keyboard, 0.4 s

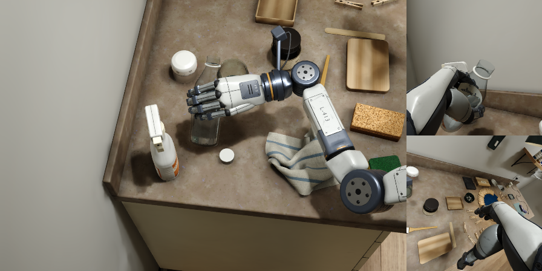R 329 737 746, 0 100 0, -60 0 80, 96, tips 15 -12 123, 21 106 124, 4 106 125, -13 107 122, -28 104 102. L -70 940 589, -79 60 17, 59 64 48, 34, tips 16 -21 123, 21 -69 124, 4 -71 125, -12 -78 121, -28 -79 109. Camera 1080, -6 88 46, 100 7 0

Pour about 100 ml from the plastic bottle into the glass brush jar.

L> d14 f17 s1 k16 e3 j3 x15
